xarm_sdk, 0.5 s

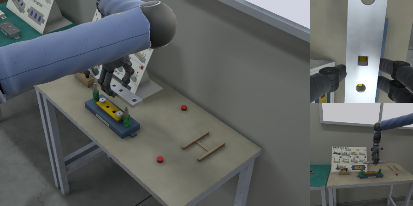R 790 -311 166, 0 -1 -100, -91 40 -1, 42, tips 0 -32 176, 15 33 178, -15 32 178. Base. Camera -422 -1036 1221, 71 33 -63, 42 -91 0
arm.set_servo_cartesian([789.9, -310.6, 166.3, -179.6, -0.5, -113.8])
arm.set_gripper_position(235)
arm.move_thumb(0.0, -32.1, 176.3)
arm.move_index(15.2, 32.7, 177.7)
arm.move_middle(-15.2, 32.3, 178.2)
base.move(0.0, 0.0, 0.0)

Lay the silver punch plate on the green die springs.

arm.set_servo_cartesian([785.1, -276.4, 148.1, -179.8, -0.3, -113.8])
arm.set_gripper_position(152)
arm.move_thumb(0.0, -11.4, 169.9)
arm.move_index(15.2, 16.8, 173.5)
arm.move_middle(-15.2, 14.9, 173.7)
